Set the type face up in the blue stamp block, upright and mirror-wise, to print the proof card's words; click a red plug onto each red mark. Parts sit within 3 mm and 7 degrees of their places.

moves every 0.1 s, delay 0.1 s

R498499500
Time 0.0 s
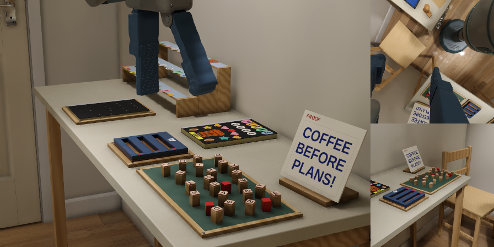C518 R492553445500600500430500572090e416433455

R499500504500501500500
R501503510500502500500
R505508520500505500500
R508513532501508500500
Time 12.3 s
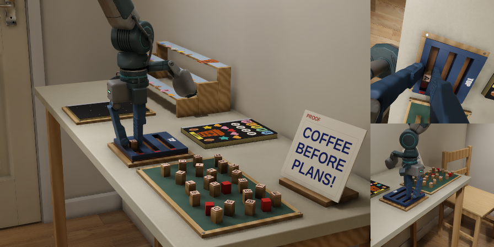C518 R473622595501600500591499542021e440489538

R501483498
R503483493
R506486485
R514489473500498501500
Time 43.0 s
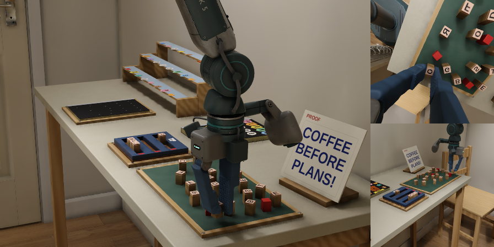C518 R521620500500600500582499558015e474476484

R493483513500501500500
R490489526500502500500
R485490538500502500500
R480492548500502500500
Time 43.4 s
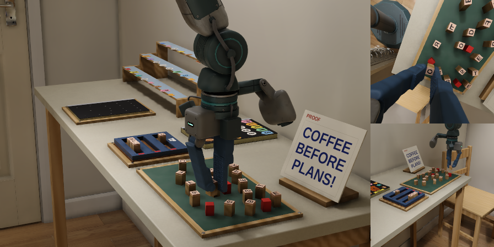C518 R516613511500600500583500556015e467470490

R477495554500503500500
R477498556501503500500
R478499556501503500500
R478499556501503500500
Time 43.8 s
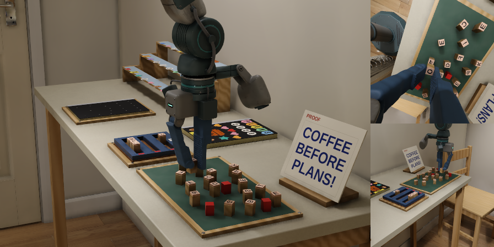C518 R507612535501600500586500552015e461471504

R477498556501502500500
R477499555501502500500
R478499555500503500500
R478499556500503500500
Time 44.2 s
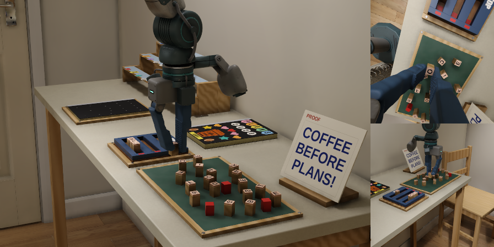C518 R498612557501600500587499549015e455473514

R478499556501503500500
R478498555501503500500
R478499554501503500500
R480502549501502500500
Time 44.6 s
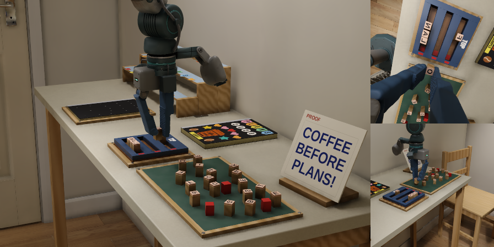C518 R488612581501600499589500545015e448480527

R483505542501502500500
R489507529
R493507517501501500500
R497504506
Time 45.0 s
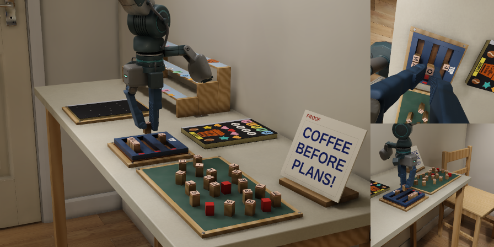C518 R481615599501600500591500542015e443489537

R500501500
hold
hold
hold
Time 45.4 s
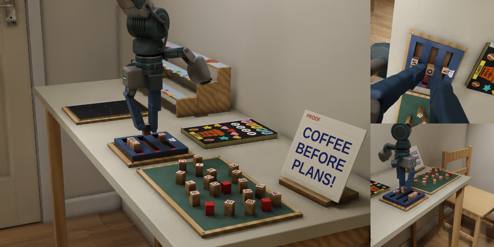C518 R481616599501600500591499542015e443490537

hold
hold
R500499498
R501499497
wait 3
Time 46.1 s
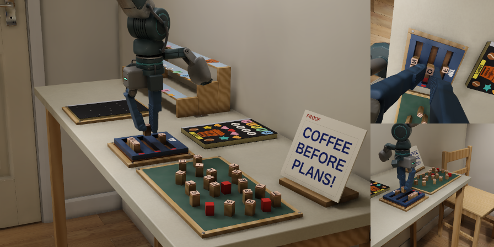C518 R482616599501600500591499542015e443490537

R499499499
R500501500
R500504500
R500505499
R499504499
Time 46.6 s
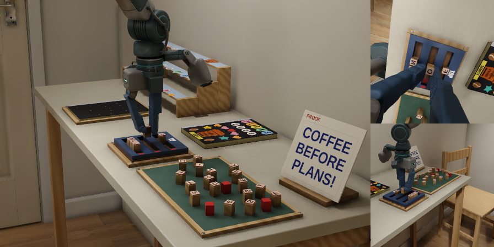C518 R482618599501600500591499542015e443491537

R500504499
R500504499
R500504498
R500504498
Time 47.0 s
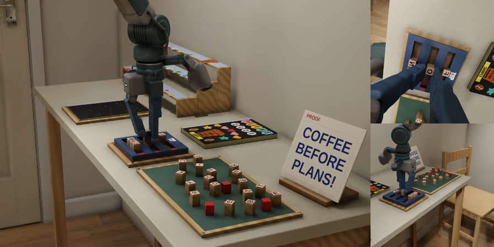C518 R482620599501600500591499542015e443493538

R500504499
R500504499
R500504499
R500503499
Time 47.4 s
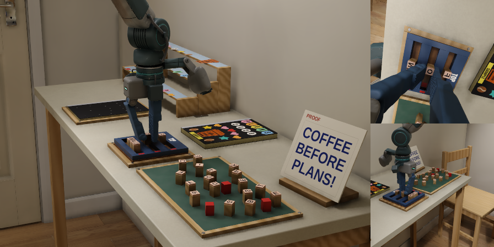C518 R482623599501600500591499542015e444495539

hold
hold
R500498499500500500510
R500498499500500500503
hold
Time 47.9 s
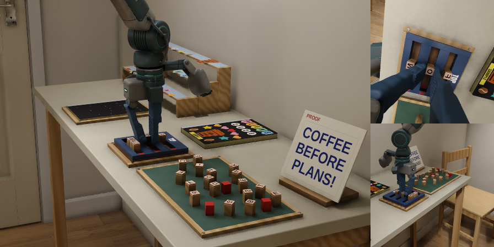C518 R482623599501600500591500542016e444495539

R500497499
R501496499
R501491499
R500484499501500500503
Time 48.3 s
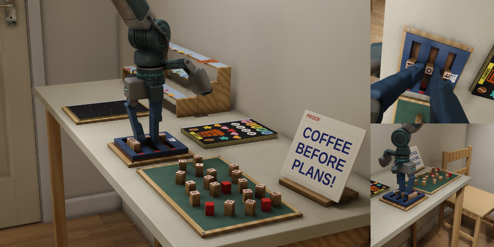C518 R482622599501600500591500542018e444495539

R502482495
R505485490500499500500
R513488481500498500500
R520490472500497500500
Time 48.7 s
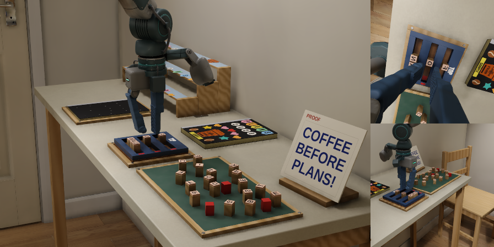C518 R485615595501600501590499543021e445488535

R526491463500496501500
R529493457500495501500
R531496455500495500500
R531498455499495499500
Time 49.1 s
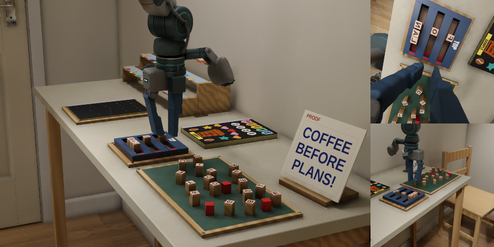C518 R498613578500600501587499549021e452483525

R531500455499494500500
R531503456500494500500
R529506459500496500500
R525508463500496499500
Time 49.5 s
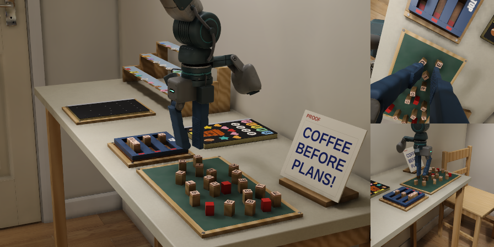C518 R510614561500600501583499556021e459482518

R518508473499497499500
R511507483499498500500
R505505492
R501503497
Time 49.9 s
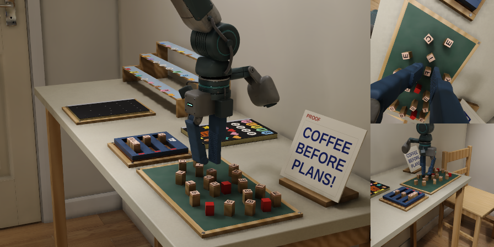C518 R518618551500600500581500559021e465484512

R499500499500500499500
R499499500
hold
hold
hold
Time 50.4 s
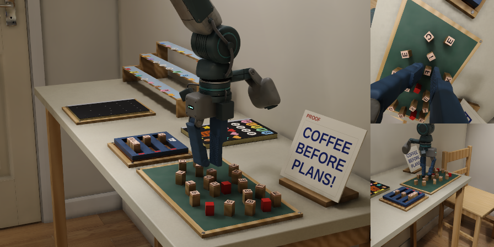C518 R518619551500600500580499559021e466485512

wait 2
R498499501
hold
R498498500
hold
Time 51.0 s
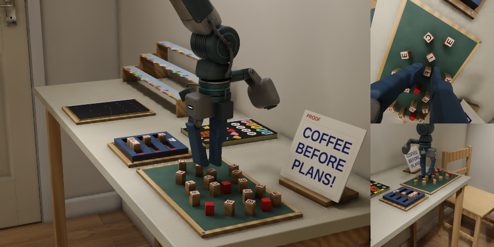C518 R518619551500600500581499559021e466485512

hold
R499503500
R499507500
R499509499
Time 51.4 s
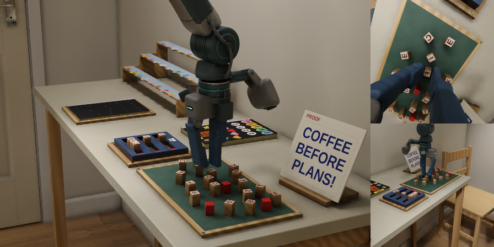C518 R517621551500600500580500559021e466486512

R499509499
R498507499
R497505499500500500491
hold
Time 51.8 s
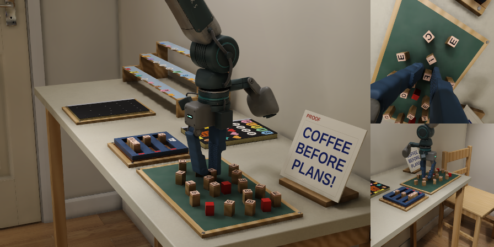C518 R517624551500600500580500559021e467488513

hold
hold
hold
R499498499500500500496
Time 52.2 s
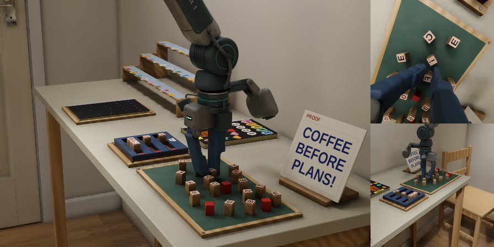C518 R517624551500600500580500559015e467488513

R499496499
R499484499
R499473500
R497474503500495500500
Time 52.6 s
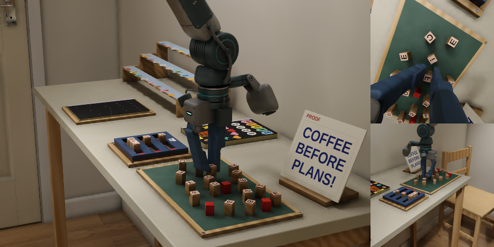C518 R517618551500600501580499559015e465484512

R494483506500488500500
R490489511500478500500
R485491516500468500500
R481493520500460500500
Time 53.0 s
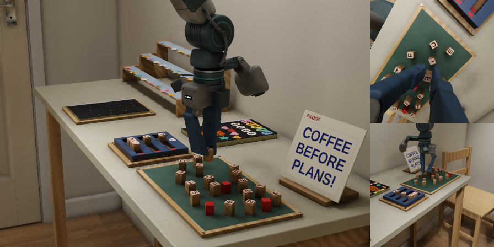C518 R514613554500600500563500578015e463481512

R479495523500455500500
R478497524500453500500
R478498524500452500500
R478499523501452501500
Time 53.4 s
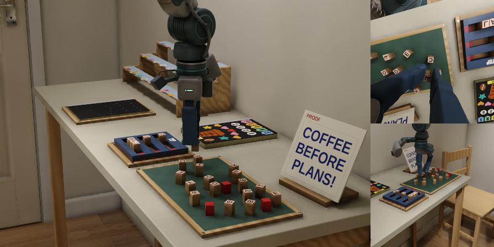C518 R504612566501600500490500599015e456479519

R479499523501452501500
R479499523500453500500
R478499524500453500500
R478499524500452500500
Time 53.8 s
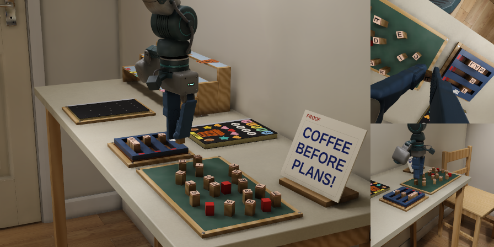C518 R495612575501600500433500574015e452480523

R479498524500452500500
R479498523500452501500
R479499522500453501500
R481503520501457500500
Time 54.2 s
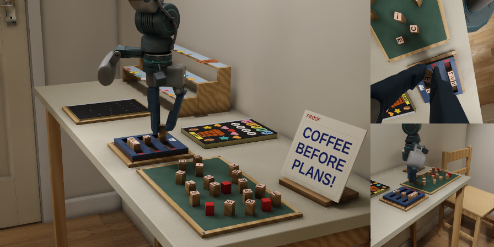C518 R486612586500600500400500509015e446481529

R484506518501464500500
R489507512500474500500
R494505507500484500500
R497504502500493500500
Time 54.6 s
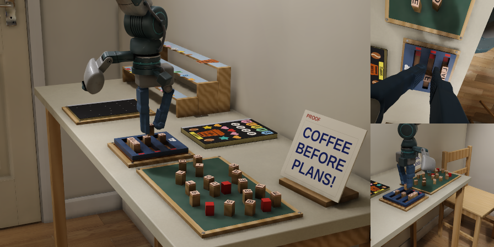C518 R480615593501600500408501462015e443485534

R499502499
hold
hold
hold
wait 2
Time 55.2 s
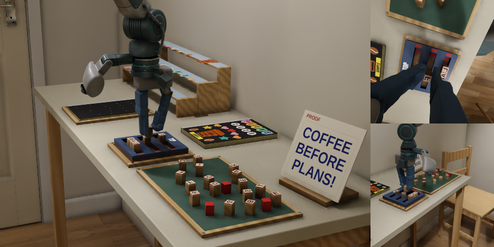C518 R480616593501600500409501459015e442486535

R501498498
hold
hold
R499499499500499500500
hold
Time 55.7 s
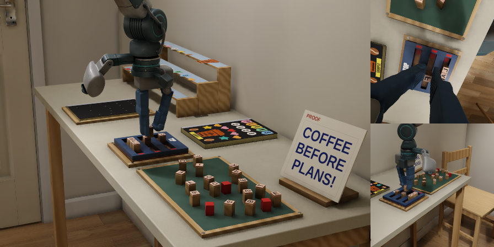C518 R480616593501600500409500459015e443486535

R500500498
R500502498
R500504498
R500504499
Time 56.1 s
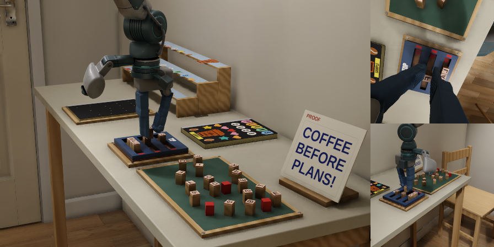C518 R480617593500600500409500458015e443487535

R500504499
R499504499
R499504499
R500504499
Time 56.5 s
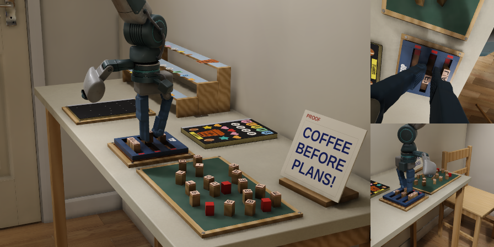C518 R480619593500600500409500458015e443488536

R500505499
R500504499
R500504499
R500503498
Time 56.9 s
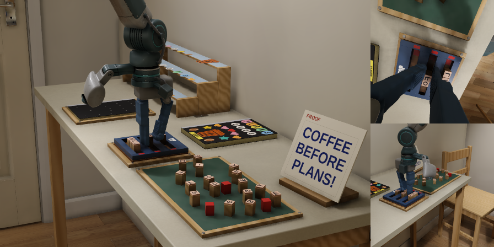C518 R480622593500600500409500458015e444490536

hold
hold
R499499499
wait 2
R500499499500500500510
R500499499500500500506
hold
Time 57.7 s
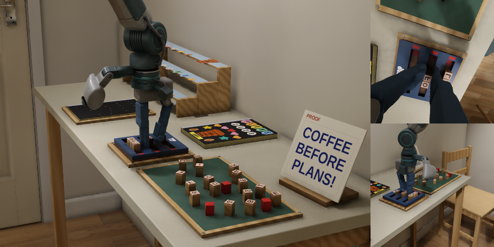C518 R480623593501600500409500458015e444491537

hold
hold
hold
hold
hold
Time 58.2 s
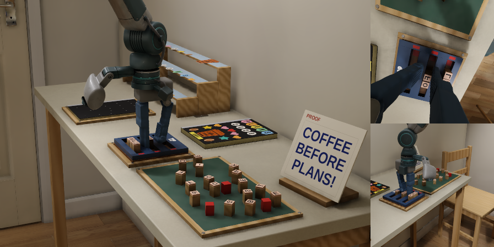C518 R480623593501600500409500458021e444491537

hold
R499497498
R499496498
R499490499
R499484499
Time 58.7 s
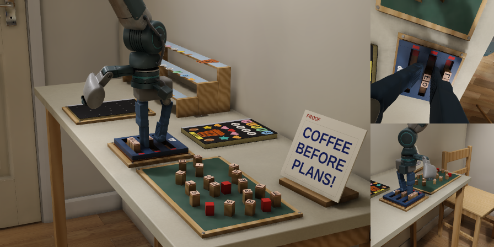C518 R480621593501600500409500458021e443489536

R501482494
R504485486
R509488474501501500500
R513489462
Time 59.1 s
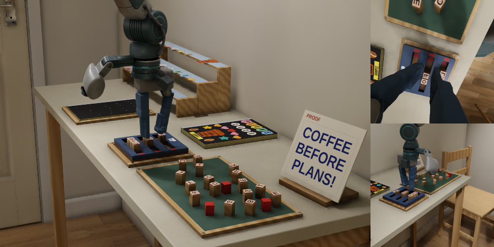C518 R481616589501600500409501458021e443485534

R516491450500501501500
R518494443
R519496440499501500500
R519498440
